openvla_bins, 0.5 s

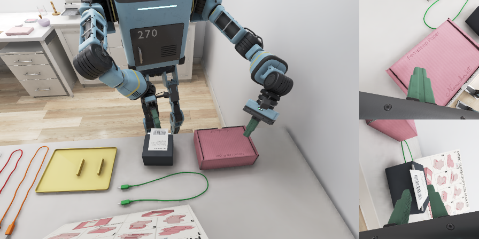R -95 21 800, 33 80 -50, 1 -53 -85, 30. L 261 54 703, -40 86 31, -68 -51 53, 0. Base. Camera 693, 1 -67 -74

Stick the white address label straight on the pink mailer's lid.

128 131 126 127 127 129 70 128 128 128 128 128 128 0 128 128 128
